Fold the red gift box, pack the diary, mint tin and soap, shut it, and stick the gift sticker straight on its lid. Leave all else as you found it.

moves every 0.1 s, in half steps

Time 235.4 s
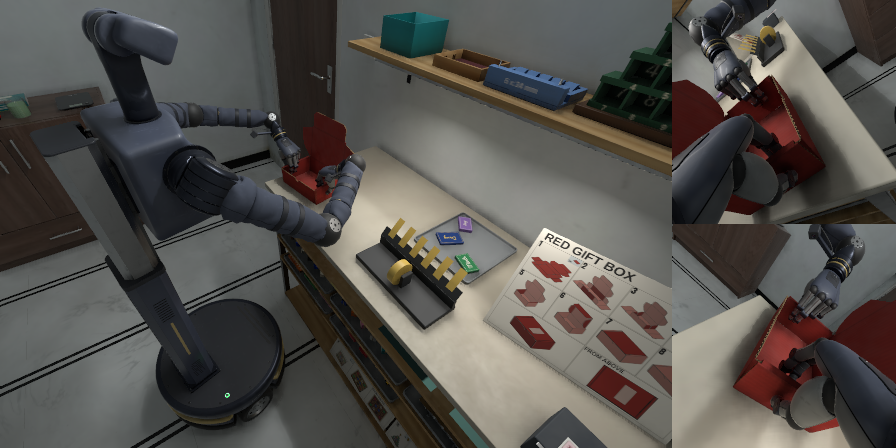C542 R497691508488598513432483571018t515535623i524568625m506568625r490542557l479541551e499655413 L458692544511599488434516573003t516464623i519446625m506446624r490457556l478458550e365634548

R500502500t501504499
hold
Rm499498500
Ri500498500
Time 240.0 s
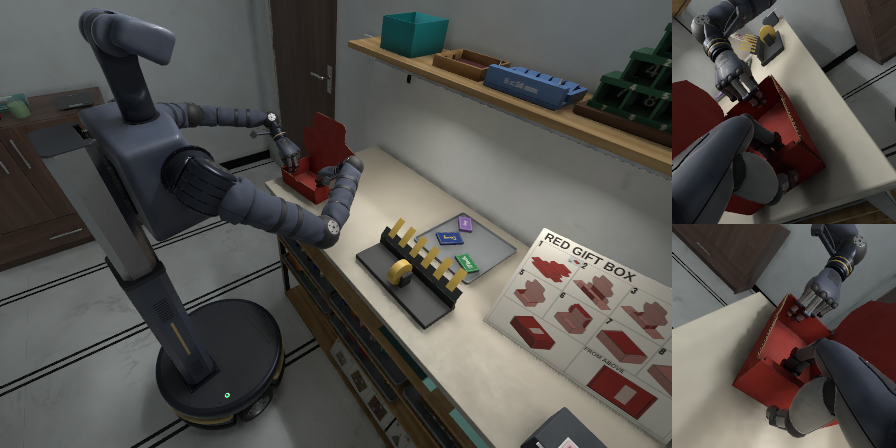C542 R497691509492598516432483571034t515522624i523572626m506571625r490538562l478539559e499656412 L458692544511599489434516573003t516464623i523446625m503447624r490457556l478458550e366635548

Rr499502512
R496548503r499503512 Lt508468485i496520490m502515492
Rr499504512
Rr500505512
Rr500505513
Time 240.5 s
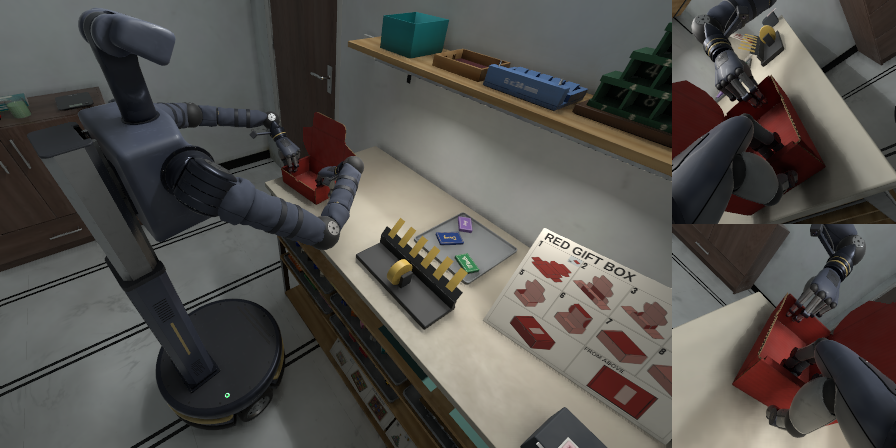C542 R497691509492598517432482572034t515522624i523572626m506571625r490538564l478539559e499656412 L458692544511599489434515573003t516465623i522446625m503447624r490457556l478458550e366635548

Rr499506513
Rr499506513
R495544505r499506512
R495536505
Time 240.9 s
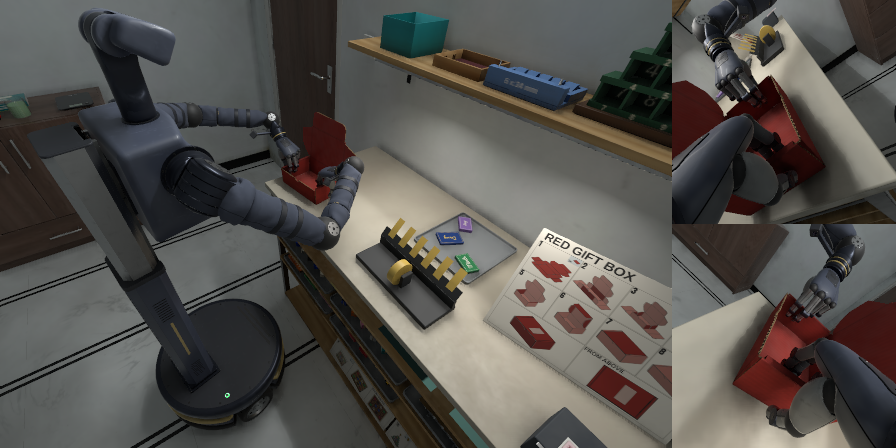C542 R497691508492598517433482572034t515522624i523572626m506571625r490539566l479539559e499656411 L458692544511599489434515573003t516465623i522446625m503447624r490457556l478458550e366635548

R495526505
R495516505486496504500
R495506505r499505509
R495498505r499503506
